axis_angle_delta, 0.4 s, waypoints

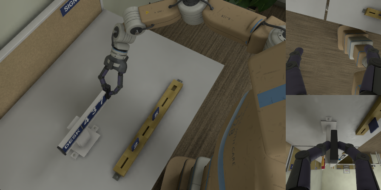R 540 -194 183, 14 62 -77, -97 25 3, 8, tips 0 -11 144, 0 13 146. L 342 326 467, 0 0 -100, 0 -100 0, 126, tips 0 75 146, 0 -74 147. Base. Camera 249 274 1127, 14 -45 -88, -96 -28 -1

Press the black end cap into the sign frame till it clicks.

right position: 0.2 0.6 0.1; rotation: -0.96 0.28 -0.04 8.1; gripper: 0.0; thumb: 0.0 2.8 -1.7; index: 0.0 -4.1 -2.9
left position: 0.0 0.0 0.0
base: 0.0 0.0 0.0
